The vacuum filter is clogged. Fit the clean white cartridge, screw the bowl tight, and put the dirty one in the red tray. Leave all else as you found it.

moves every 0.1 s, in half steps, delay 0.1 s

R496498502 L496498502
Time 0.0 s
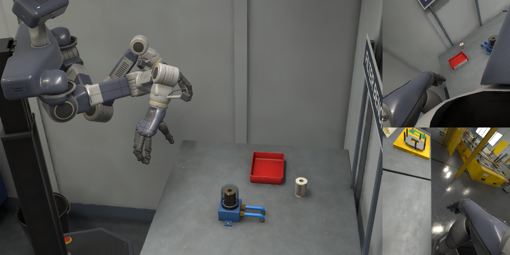C531 R463722584514599501434510426096t515488623i521606624m504606625r487607622l472604602e442703668 L472726680502600493401503515096t515512623i521394624m504394625r487393622l472396602e398734678

R496494502 L496494502
R496484502e500488500 L498486501e503486501
R498472501e500474500 L498474501e501474502
R498462501e500464500 L496460502e501462502
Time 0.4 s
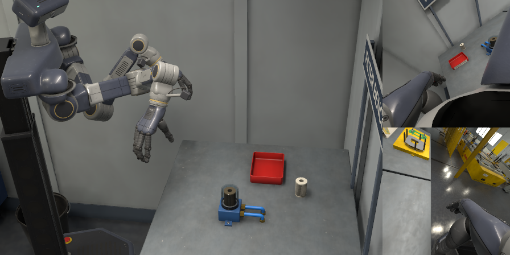C531 R463719584514599501434510426096t515488623i521606624m504606625r487607622l472604602e442701668 L472724680502600493401503515096t515512623i521394624m504394625r487393622l472396602e398733678

R496452502e502458499 L496452502e503454501
R496446502e501452497 L496446502e506450499
R496452502e502456499 L496452502e504454500
R497458504e500460500 L497458504e503458501
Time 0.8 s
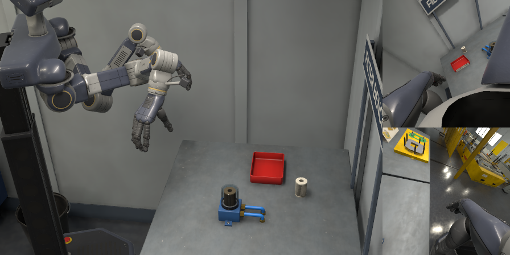C531 R463709584514599501434510426096t515488623i521606624m504606625r487607622l472604602e442692668 L472713680502600493401503515096t515512623i521394624m504394625r487393622l472396602e398723678

R499458503e500462500 L499460503e501460502
R498454501e502458499 L498456501e503456501
R496454502e502458499 L496456502e502458499
R496460502e500464500 L496460502e500462500
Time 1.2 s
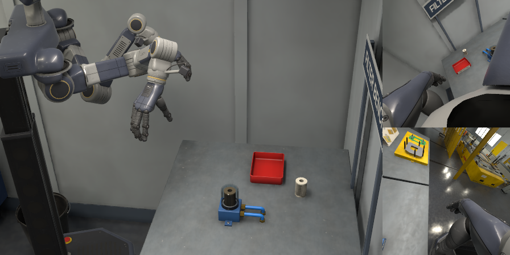C531 R463699584514599501434510426096t515488623i521606624m504606625r487607622l472604602e442682668 L472704680502600493401503515096t515512623i521394624m504394625r487393622l472396602e398714678

R496464502e500464500 L496464502e499464503
R496458502e500460500 L496458502e501460502
R496458502e500460500 L497458504e503458501
R496458502e500460500 L497458504e503458501
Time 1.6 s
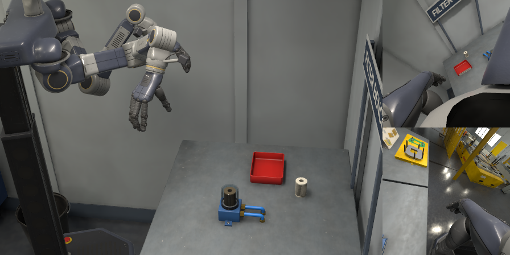C531 R463691584514599501434510426096t515488623i521606624m504606625r487607622l472604602e442674668 L472695680502600493401503515096t515512623i521394624m504394625r487393622l472396602e398705678

R496460502e500462500 L496462502e500462500
R496468502e498466501 L496468502e496468502
R496480502e499478503 L496482502e496478502
Le499492503
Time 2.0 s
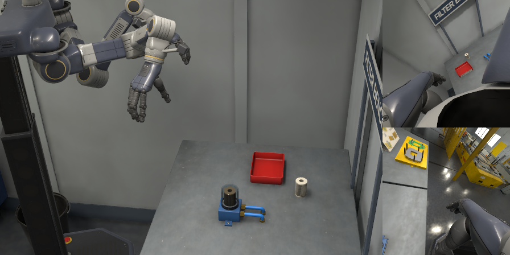C531 R463683584514599501434510426096t515488623i521606624m504606625r487607622l472604602e442665668 L472688681502600493401503515096t515512623i521394624m504394625r487393622l472396602e398697678

L498498501
R499498503
hold
hold
